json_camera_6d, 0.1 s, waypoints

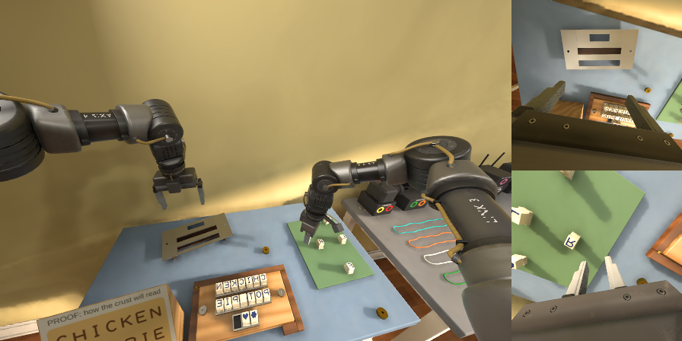R 208 260 666, 0 85 53, -60 43 -67, 31. L -240 107 568, 0 84 54, 98 -10 16, 110. Base. Camera 658, 0 -84 -54
{"right": {"position": [0.208, 0.260, 0.666], "rotation": [0.797, 0.322, -0.511, -0.604, 0.425, -0.674], "gripper": 0.031}, "left": {"position": [-0.240, 0.107, 0.568], "rotation": [-0.189, -0.527, 0.829, 0.982, -0.102, 0.159], "gripper": 0.110}, "base": [0.000, 0.000, 0.000]}

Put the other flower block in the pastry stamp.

{"right": {"position": [0.256, 0.235, 0.710], "rotation": [0.680, 0.394, -0.619, -0.733, 0.364, -0.574], "gripper": 0.031}, "left": {"position": [-0.240, 0.107, 0.568], "rotation": [-0.189, -0.527, 0.829, 0.982, -0.102, 0.159], "gripper": 0.110}, "base": [0.000, 0.000, 0.000]}
